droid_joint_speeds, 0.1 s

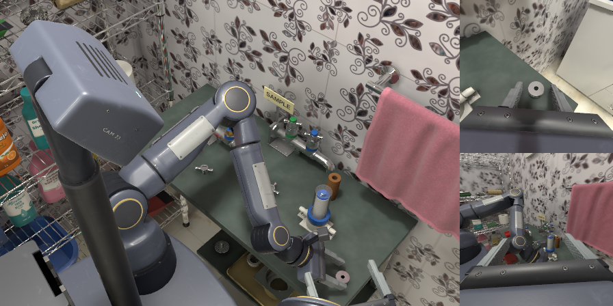R joints 49 4 -2 134 60 88 26, 310 -210 293, 45 89 -7, 89 -44 5, 110. L joints -1 76 38 116 24 -53 107, 439 -135 35, 59 -52 -62, -66 -75 0, 54. Torso joints 499. Base. Camera -113 -440 1123, 39 53 -75, 80 -60 0

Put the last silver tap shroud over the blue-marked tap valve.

[0.00, 0.00, 0.00, 0.00, 0.00, 0.00, 0.00, 0.00, 0.01, 0.11, -0.04, -0.10, -0.09, 0.02, 0.01, 0.51, 0.000, 0.000, 0.000, 0.00]
